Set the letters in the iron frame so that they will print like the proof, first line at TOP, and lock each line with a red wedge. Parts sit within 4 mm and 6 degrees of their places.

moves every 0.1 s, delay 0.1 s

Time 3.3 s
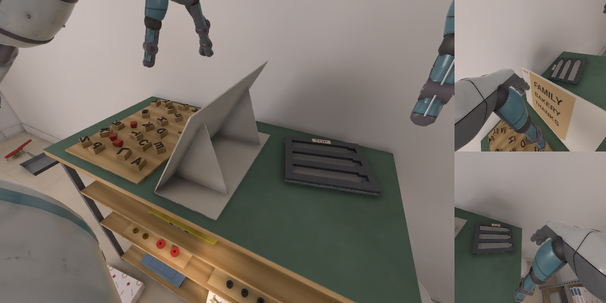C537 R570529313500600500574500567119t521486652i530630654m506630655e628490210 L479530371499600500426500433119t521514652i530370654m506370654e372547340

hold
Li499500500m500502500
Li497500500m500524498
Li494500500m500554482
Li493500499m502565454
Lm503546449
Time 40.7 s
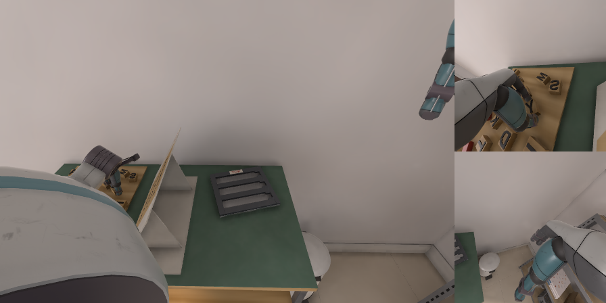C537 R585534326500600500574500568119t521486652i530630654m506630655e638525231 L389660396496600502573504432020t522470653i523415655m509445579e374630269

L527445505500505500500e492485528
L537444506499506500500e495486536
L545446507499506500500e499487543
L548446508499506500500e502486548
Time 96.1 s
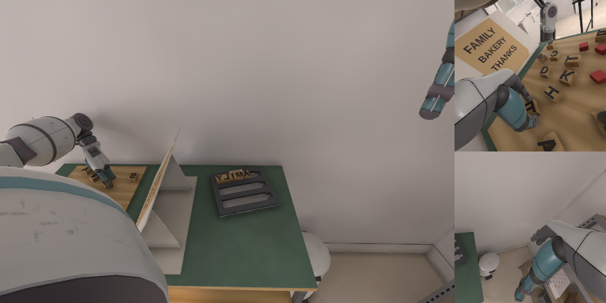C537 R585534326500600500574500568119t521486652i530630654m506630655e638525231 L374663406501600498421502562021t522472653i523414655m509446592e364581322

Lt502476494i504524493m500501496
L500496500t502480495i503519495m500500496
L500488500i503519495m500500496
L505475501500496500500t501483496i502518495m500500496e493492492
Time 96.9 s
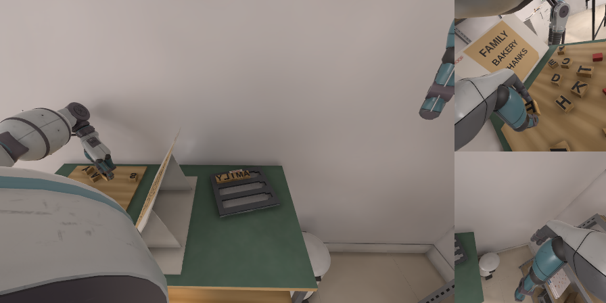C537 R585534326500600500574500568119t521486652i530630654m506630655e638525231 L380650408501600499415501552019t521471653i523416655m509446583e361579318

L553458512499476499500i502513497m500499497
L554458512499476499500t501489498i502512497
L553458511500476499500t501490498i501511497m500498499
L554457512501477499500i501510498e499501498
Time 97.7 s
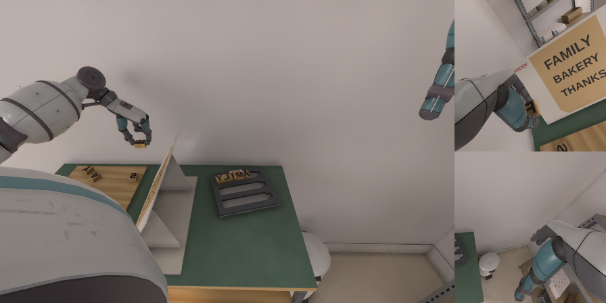C537 R585534326500600500574500567119t521486652i530630654m506630655e638525231 L422616417501600500400501491021t521471653i523416655m509444579e359578315

L554458511501476499500t501490498e505488514
L556458508501477499500i501510497e506485516
L557459504501477499500t501491499i501510498
L557473495501476499500i501509498
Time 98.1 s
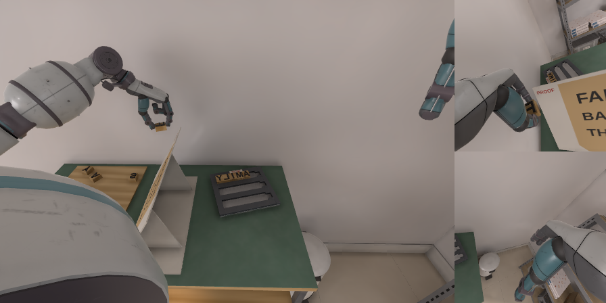C537 R585534326500600500574500567119t521486652i530630654m506630655e638525231 L443599421501600500409501459021t521471653i523416655m509444579e361573321

L555496485501476499500t501488498i501511498
L553521482500476499500t501489498
L552536489500477499500t501490498i501510498
L553543498500477500500t501491498i501509498e514481524
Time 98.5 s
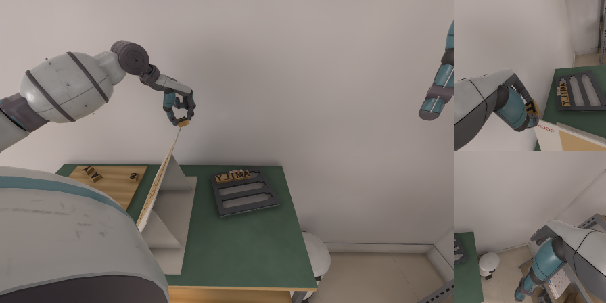C537 R585534326500600500574500567119t521486652i530630654m506630655e638525231 L465596417501600501427501432021t521471653i523416655m509444579e363569326

L554546504501477500500t501492498i501508498e523475534
L554546506501476500500e530472540
L553547505501476500500
L553545505501477500500t501489498i501511498
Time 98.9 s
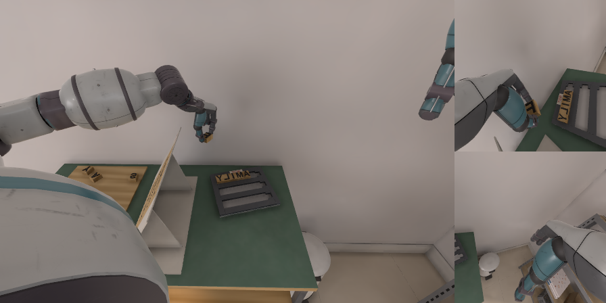C537 R585534326500600500574500567119t521486652i530630654m506630655e638525231 L486613418501600501453501412021t522471653i523416655m509444579e372560338

L551545505501477500500t502486497i502513497
L550544505501477500500t502485497i502514497e569468550
L550543505501478500500t502486497i502513497e577475547
L550545505501478501500t501487498
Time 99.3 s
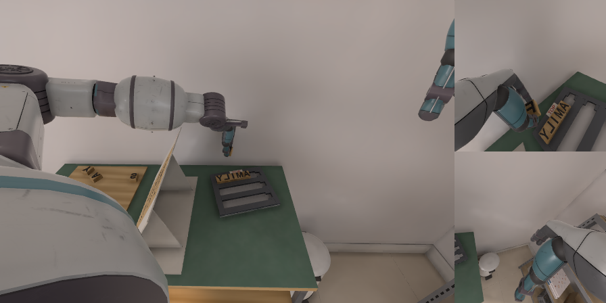C537 R585534326500600500574500567119t521486652i530630654m506630655e638525231 L507631420501600501483502401020t522471653i523416655m509444579e394546359

L550543506501478500500
L546543504501479500500
L537540503500483501500t501488498i502511498e577494520
L525533502501488501500t501489498e564493513
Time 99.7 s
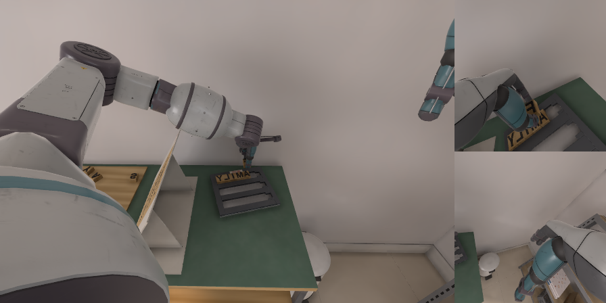C537 R585535326500600500574500567119t521486652i530630654m506630655e638525231 L526649422501600502513502401020t522471653i523416655m509444579e427542374

L512523502501493500500t501490498i501510498e539491506
L502516500t501491498i501509498e521498503
Lt501492498
Li501508498
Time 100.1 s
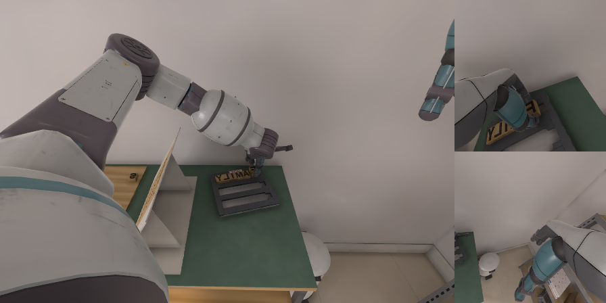C537 R585534326500600500574500567119t521486652i530630654m506630655e637525231 L532659422500600502525502403021t522471653i523416655m509444579e445539377

L499500500t501491498i501509498
Lt501489498i501510498
Lt501486497i502513497
hold
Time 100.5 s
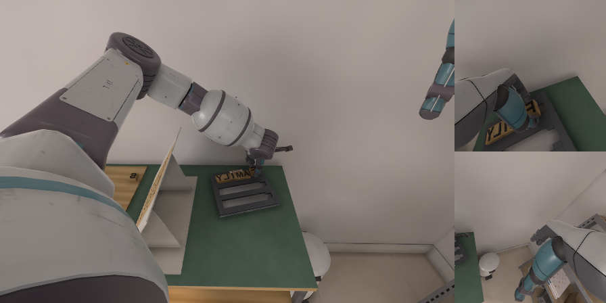C537 R585534326500600500574500568119t521486652i530630654m506630655e638525231 L532659422500600502524502403021t522471653i523416655m509444579e446539378

L499500500500500501500
L497503500e505496500
L496505500500499502500t501492499i501508499e508494500
L497505500t500499500i500501500e509493500
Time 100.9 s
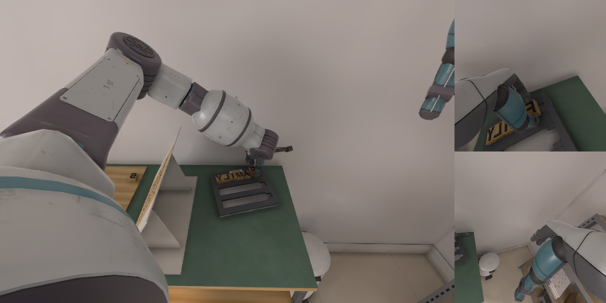C537 R585534326500600500574500568119t521486652i530630654m506630655e638525231 L532660422499600502524502403020t522471653i523416655m509444579e447538378

L498504500t500501500i500499500e508493500
L499503500e507493500
Lt500501500e505493500
Li500499500
